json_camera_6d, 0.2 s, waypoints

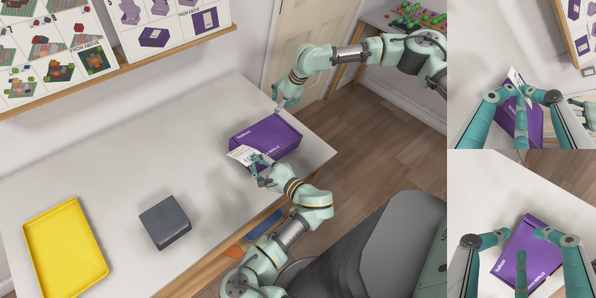R 215 -172 970, -17 40 90, 56 79 -25, 43, tips 0 -30 146, 26 15 146, -25 15 146. L 102 35 811, -58 -45 68, -15 -76 -63, 0, tips 0 7 146, 6 -4 146, -5 -4 147. Base. Camera 1624, 2 -59 -80
{"right": {"position": [0.215, -0.172, 0.970], "rotation": [0.809, -0.464, 0.360, 0.562, 0.789, -0.247], "gripper": 0.043, "thumb": [0.000, -0.030, 0.146], "index": [0.026, 0.015, 0.146], "middle": [-0.025, 0.015, 0.146]}, "left": {"position": [0.102, 0.035, 0.811], "rotation": [-0.802, 0.469, -0.370, -0.151, -0.759, -0.634], "gripper": 0.000, "thumb": [0.000, 0.007, 0.146], "index": [0.006, -0.004, 0.146], "middle": [-0.005, -0.004, 0.147]}, "base": [0.000, 0.000, 0.000]}

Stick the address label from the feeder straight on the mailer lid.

{"right": {"position": [0.215, -0.172, 0.970], "rotation": [0.814, -0.458, 0.356, 0.555, 0.794, -0.249], "gripper": 0.044, "thumb": [0.000, -0.029, 0.146], "index": [0.026, 0.015, 0.146], "middle": [-0.026, 0.015, 0.146]}, "left": {"position": [0.189, -0.069, 0.889], "rotation": [-0.798, 0.475, -0.370, -0.133, -0.739, -0.660], "gripper": 0.009, "thumb": [0.000, -0.008, 0.137], "index": [-0.011, 0.006, 0.133], "middle": [0.014, 0.008, 0.132]}, "base": [-0.001, 0.000, 0.000]}
